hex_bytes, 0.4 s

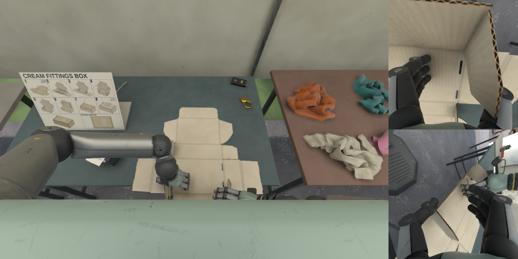R 106 725 90, -79 59 13, -54 -78 31, 60, tips 0 -40 145, 23 38 146, 0 38 146, -23 38 147. L -91 793 179, 1 100 1, -100 1 4, 93, tips 0 56 145, 23 -51 146, 0 -55 146, -23 -54 146. Base. Head 0 60. Camera 1612, 0 87 50, 100 0 0

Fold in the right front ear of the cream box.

68B8B182680080080085C8008008008008008008008008008008008007FB7FE80280080080048080080080080082E7F58008008008007F17FF800800800800800
